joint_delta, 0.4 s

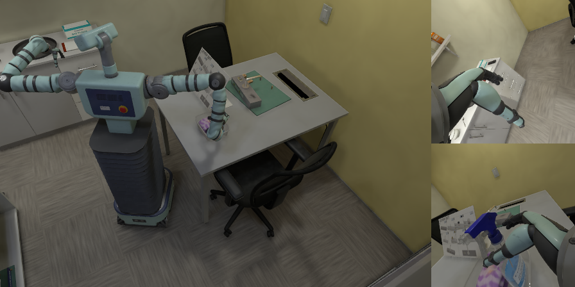R joints 3 107 -113 111 53 121 35, 106 -548 214, 83 44 -34, 46 -89 0, 78, tips 12 -6 105, 18 84 105, 4 87 106. L joints -49 84 67 125 112 -80 43, 325 455 388, 1 1 -100, -100 0 -1, 81, tips 13 10 103, 18 -89 104, 3 -89 105. Torso joints 296. Base. Camera -1192 -590 1440, 66 3 -75, 6 -100 2

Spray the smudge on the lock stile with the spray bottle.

R528521522545544430508486t500510502i500494501m500497500 B500500500
